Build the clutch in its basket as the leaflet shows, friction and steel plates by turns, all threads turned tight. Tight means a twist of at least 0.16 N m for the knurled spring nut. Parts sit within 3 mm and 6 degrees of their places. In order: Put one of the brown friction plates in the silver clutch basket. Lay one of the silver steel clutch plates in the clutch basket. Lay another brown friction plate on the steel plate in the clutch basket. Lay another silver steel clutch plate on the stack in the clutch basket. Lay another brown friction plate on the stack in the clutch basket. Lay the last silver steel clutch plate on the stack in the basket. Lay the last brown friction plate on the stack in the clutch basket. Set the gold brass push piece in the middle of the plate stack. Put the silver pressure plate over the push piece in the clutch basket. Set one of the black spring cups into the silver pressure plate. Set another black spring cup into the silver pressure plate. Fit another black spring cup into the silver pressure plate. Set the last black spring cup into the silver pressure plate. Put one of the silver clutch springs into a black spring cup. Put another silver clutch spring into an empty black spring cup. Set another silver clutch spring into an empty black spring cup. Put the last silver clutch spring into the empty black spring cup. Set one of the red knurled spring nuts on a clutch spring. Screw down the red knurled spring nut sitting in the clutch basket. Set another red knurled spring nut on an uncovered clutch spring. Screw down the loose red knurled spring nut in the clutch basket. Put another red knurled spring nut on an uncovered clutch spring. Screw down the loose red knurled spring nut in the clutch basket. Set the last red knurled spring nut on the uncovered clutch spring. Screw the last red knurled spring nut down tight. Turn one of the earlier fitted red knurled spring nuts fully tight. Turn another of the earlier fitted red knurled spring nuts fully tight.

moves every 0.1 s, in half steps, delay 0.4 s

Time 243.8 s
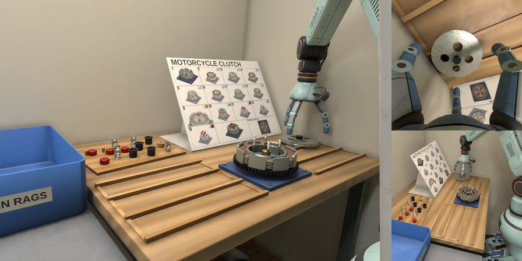C514 R589547475500600500403500524140t500422647i568539646m433539647e582441401

R500534500
R500518500
R500508500
hold
hold
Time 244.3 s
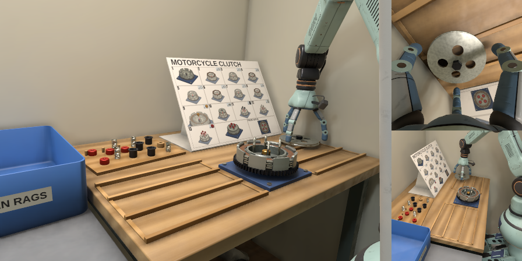C514 R589556474500600500403500524140t500422647i568539646m433539647e582444404

hold
Rt500512500i489494500m510494500
hold
Rt500510500i490494500m509495500
Rt500501500i499499500m499500500
R500500500t500500501i493495502m506497501
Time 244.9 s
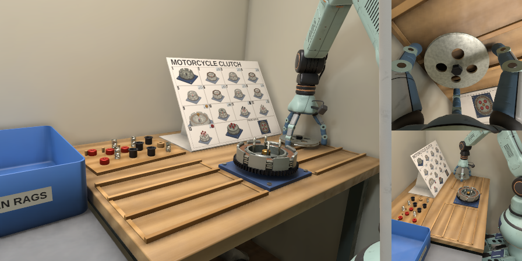C514 R589557475500600500403500524135t500425647i565538647m435538647e582445405

Rt500505502i487492503m512493502
Rt500509502i484490502m516491502
Rt500510502i485492502
Ri486492502m514493502
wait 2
R495484494
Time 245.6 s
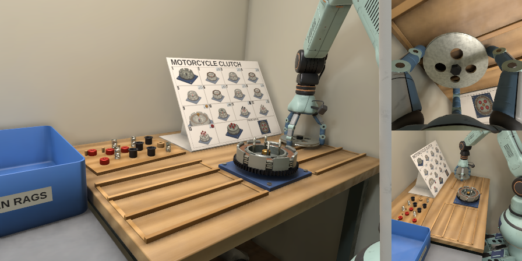C514 R589557475500600500403500524121t500429647i559534647m441533647e582445405

R488466484
R474456464500504500500
R462454443500508500500
R449454425500512500500
R440456415500512500500
R436460410500512500500
R436462407497514500500
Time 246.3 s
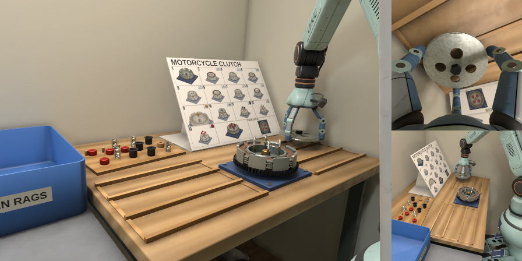C514 R584549467500600500404500527121t500429647i559534647m441533647e580438396

R436464407497514500500
R435468406498514501500
R434470404498514501500
R434474404498514501500
R434478404498514501500
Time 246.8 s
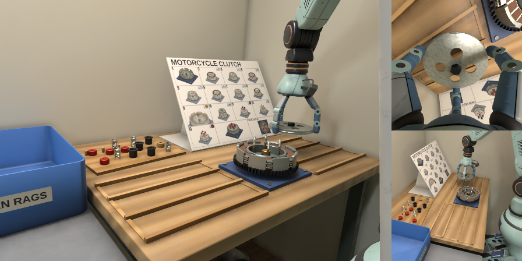C514 R567539443501600501408500538121t500429647i559534647m441533647e576426373

R435484406498514501500i486491502m513492502
R449492428497512500500
R463500450496510501500
R478508471497506503500
R490510485498504501500
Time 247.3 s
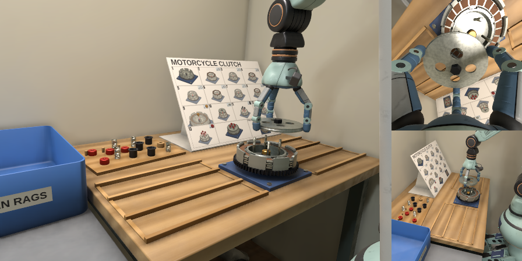C514 R550533417501600502413500550121t500429647i559533647m441533647e581422353

R496506495
R499502498
hold
hold
R498510501501502502500
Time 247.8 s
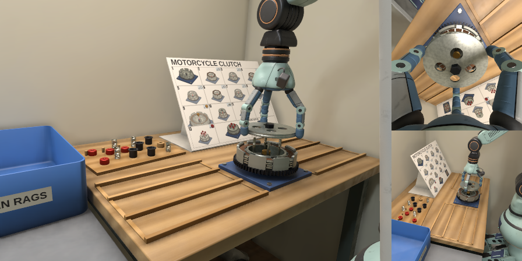C514 R545534410500600500416500555121t500429647i559533647m441532648e583421352

R500522503
R500530503
R498532501
R500528500
R500520500
R500512500
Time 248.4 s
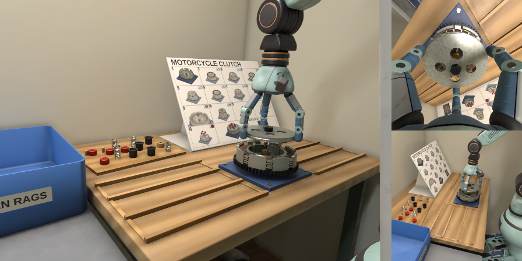C514 R544537410500600501417499556121t500429647i559533647m441532648e582421353

Ri487491501m512492501
hold
R500500500
hold
hold
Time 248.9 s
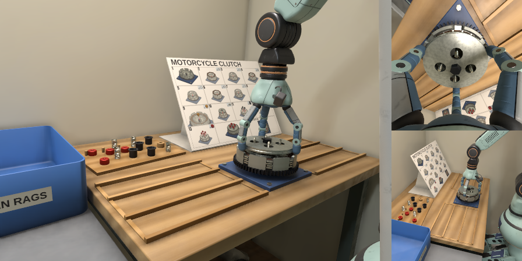C514 R544544410500600501417499556121t500429647i559533647m441532648e579422357

Rt500508501i490493501m509494501
Rt500503501i497498501m503498501
Rt500499500i501501500m499501500
Rt500497500i503502500m497502500
Rt500495500i504502500m496502500
Ri505503500m496503500
Rt500497499m497503499
Rt500500499m498503499
Ri500501499
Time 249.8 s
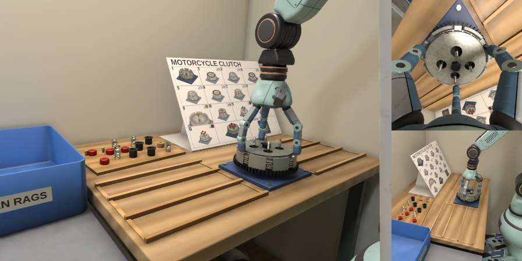C514 R544544410500600500417499556128t500426647i562535647m438534648e579422357

Rt500501500i500501500
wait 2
R493486501t500513500i490494500m510494500
R481472506499500498500i490495500
R457468511499494498500i490495500m510494500
R431474517500488500500t500505500i491495500m510495500
R410482521500486500500t500504500i490494500m510494500
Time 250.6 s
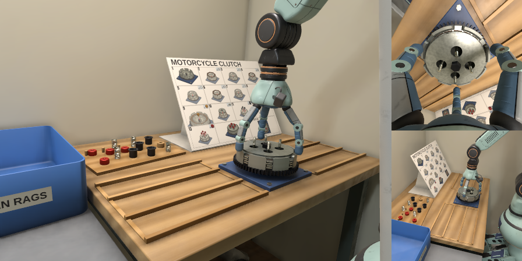C514 R544543410500600500417499556135t500424647i566538647m435537647e580422357

R397486525500484500500t500504500i490494500m510494500
R393492526498482501500t500506500i490494500m510494500
R393496526498482501500t500508500i490494500m510494500
R393500526500480503500t500509500i490494500m510494500
R392502527501480502500t500509500i490494500m511494500
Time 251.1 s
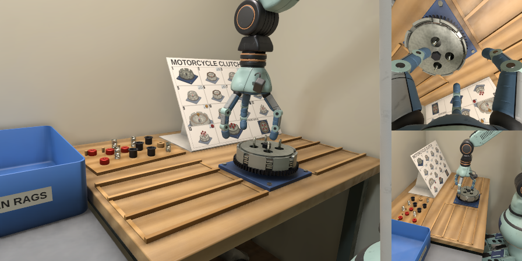C514 R528536414501600500413501549100t500439647i549528647m452528647e573424364

R393508526501480502500t500508500i489494500m511494500
R393514526500480503500t500511500i489494500m511494500
R397524525500482503500t500512500i489494500m509495500
R405532524501482502500t500512500i495497500m505497500
R426534518501484502500t500512500i496497500m503498500
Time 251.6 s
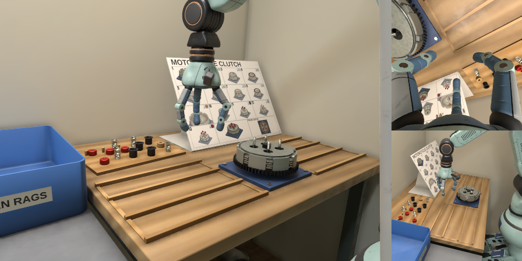C514 R498536421501600500405501532069t500451647i535520647m466519647e556433376

R457532511500486503500t500501499i497498499m503499499
R481526506500490503500t500504498i492495497m508496497
R491520502501494502500t500502499i498499499m502499499
Rt500507499i494497498m505497498
R500502500500498500500t500509499i492495497m508495497
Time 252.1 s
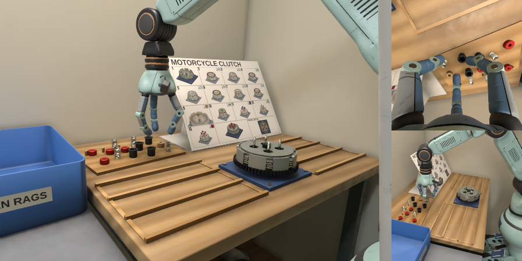C514 R474543427501600500401501516042t500468647i524514647m476513647e539446384

Rt500510497i489494495m511494495
Rt500498501i504503502m496502502
R500504500t500497502i509506504m490505504
R499514498t500496503
R499526498
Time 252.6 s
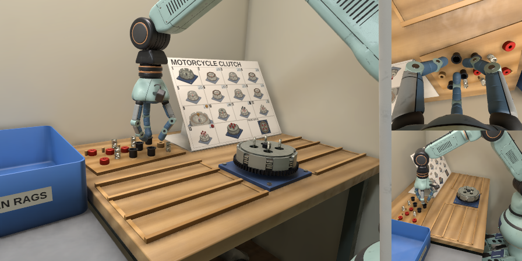C514 R473546428500600500401500512023t500476645i515508644m485509644e538447385

R499536498501500502500
R500540500i501500500
R500532500
R500520500
hold
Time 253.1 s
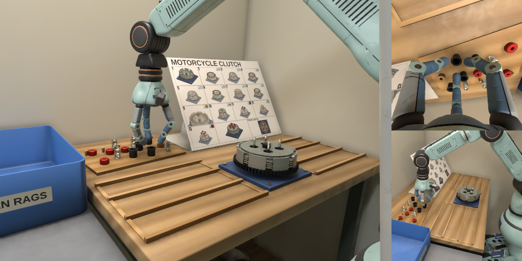C514 R472550427500600500401500512035t500474647i522513647m478512647e537448386

hold
hold
hold
Rt500505500i496497500m505498500
hold
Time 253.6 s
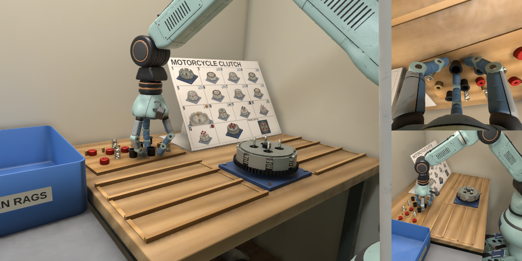C514 R472556427500600500401500512036t500474647i522513647m477513647e535450387

Rt500505500i495497500
Rt500505500i495498500m505497500
Rt500505500i495498500m504497500
Rt500505500i495497500m504497500
Rt500505500i495497500m505497500
Rt500501499i499499499m502499499
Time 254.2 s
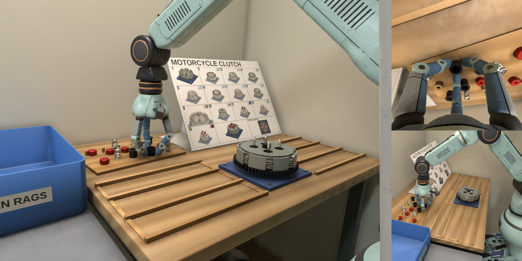C514 R472556427500600500401500512024t500480647i517510647m482510647e535450387

Rt500504498i495497497m506497497
Rt500505497i494496496m506497496
hold
hold
R511486498
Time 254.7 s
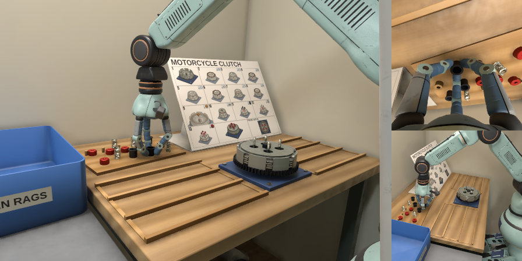C514 R472556427500600500401500512017t500483647i514508647m485508647e535450387

R527472495499500498500
R552466487
R572466483
R592462479500502500500
R605460475
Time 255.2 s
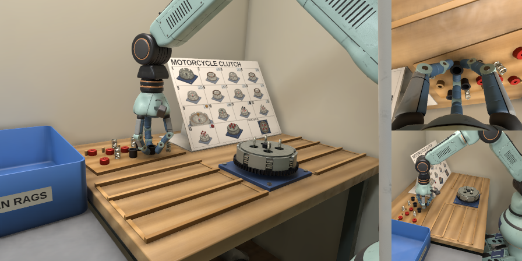C514 R475553427500600500401500512016t500484646i514508646m486508646e538448386

R613462472
R611466473
R613466475
R614468473
R616470472
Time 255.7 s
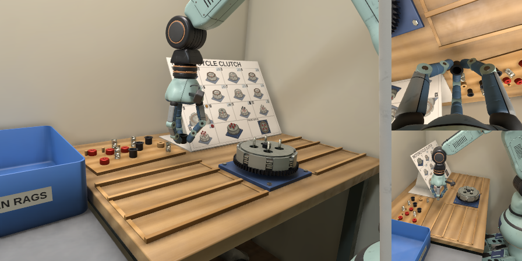C514 R500543421499600500401499513016t500484646i514508646m486508646e557433376

R614472473499502498500
R613476475
R610480474
R590490479
R564500485
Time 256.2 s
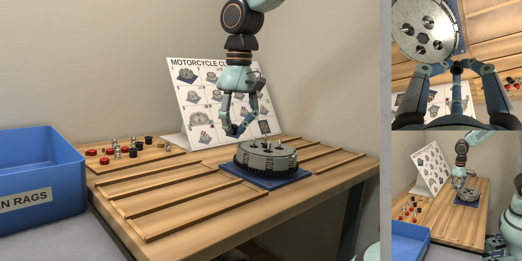C514 R531535413499600500401499513016t500484646i514508646m486508646e577423360

R534508494
R517510498
R507506499
hold
hold
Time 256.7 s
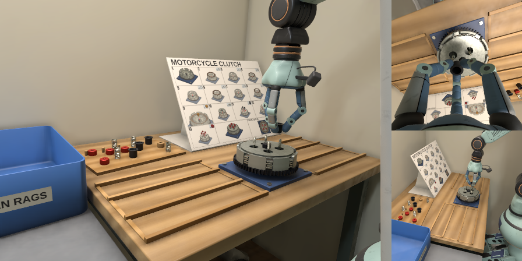C514 R551534408499600500401499514016t500484646i514508646m486508646e585421347

hold
R498502501
R500504503
R501506502
R500508500
R500510500
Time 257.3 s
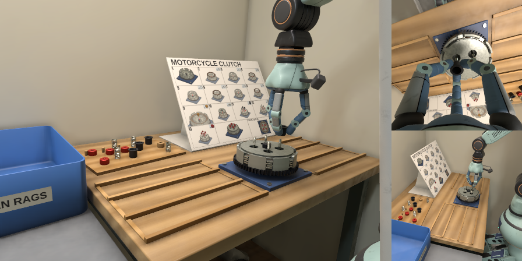C514 R552534408500600500401500513016t500484646i514508646m486508646e585421347

R500512500502500499500
R500518500
R500522500
R500522500
R500520500
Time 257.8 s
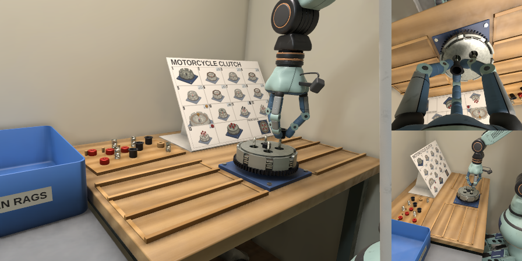C514 R552537409500600500401500513016t500484646i514508646m486508646e584421348

R500516500
R500512500
hold
hold
hold
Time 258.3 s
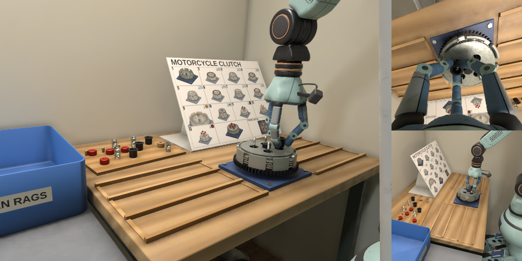C514 R552542409501600500401501513016t500484646i514508646m486508646e582421352

Rt500502499i497498499m502499499
Rt500501500i499500500m501500500
Rt500498500i502501500m498501500
Rt500496500i504502500m496502500
Rt500492500i507504500m493504500
Rt500493500
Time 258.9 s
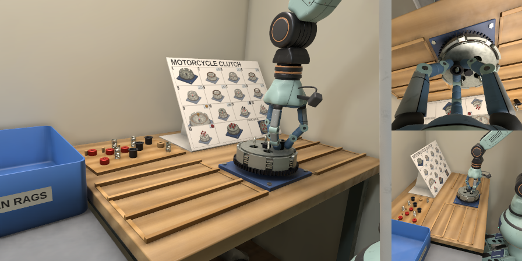C514 R552543409501600500401500513017t500483647i514508647m485508646e582421353

Rm497502500
Rm499501500
hold
hold
R500480500498500501500t500499500i501501500m499501500
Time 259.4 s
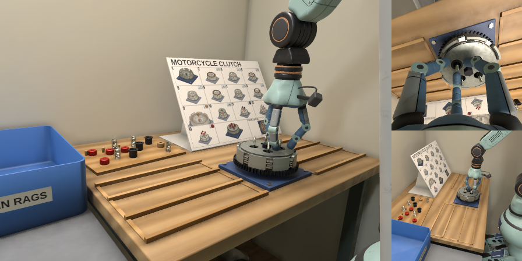C514 R552543409501600500401500513033t500475647i521512647m479512646e582421353

R496460501498498501500
R470454505500492500500
R437462509500488500500
R407478514500484500500
R388490517500480500500
R379500519498480501500
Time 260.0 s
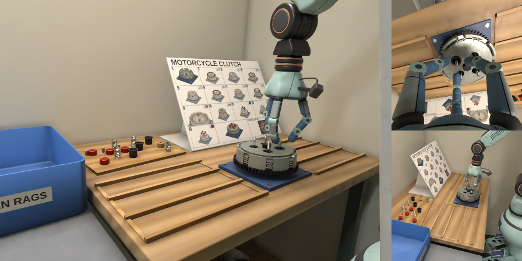C514 R550536409500600500401500511036t500474647i522513647m478513647e584421350

R379506519500480503500
R377510519500478503500
R378512518500476503500
R381514518500478503500
R379516519501478502500
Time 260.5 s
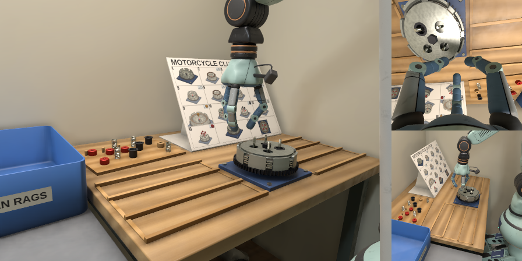C514 R521533414501600500400501494036t500474647i522513647m478513647e573424364

R379518519501478502500
R379522519500478503500
R382526519500478503500
R387530518500480503500
R412530515501482502500
